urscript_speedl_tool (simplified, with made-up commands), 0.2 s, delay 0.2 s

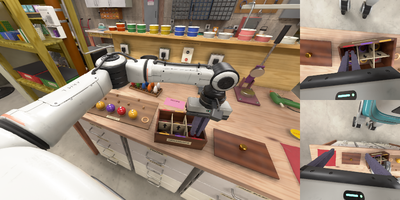R 337 135 33, 0 100 0, -88 0 47, 128. L 191 395 259, 0 100 0, -98 0 18, 10. Base. Camera 466, 0 64 76, 100 0 0

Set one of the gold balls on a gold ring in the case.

right: speedl(in_tool([0.000, 0.000, 0.000, 0.00, 0.00, 0.00]), a=5)
right: rq_move(0)
left: speedl(in_tool([-0.007, 0.022, -0.085, 0.00, 0.00, 0.00]), a=5)
left: rq_move(200)
set_base([0.000, 0.000, 0.00])
